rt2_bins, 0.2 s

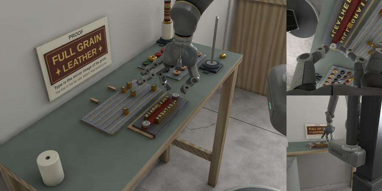R 461 -24 71, 9 -3 -100, 100 3 9, 32, tips 0 -29 176, 30 125 157, 0 26 178, -30 125 156. Base. Camera 333 833 631, 23 -79 -57, -97 -26 -3

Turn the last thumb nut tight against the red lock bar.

0 127 125 125 127 126 132 203 128 128 128 128 128 128 128 128 128 128 128 128 128 128 128
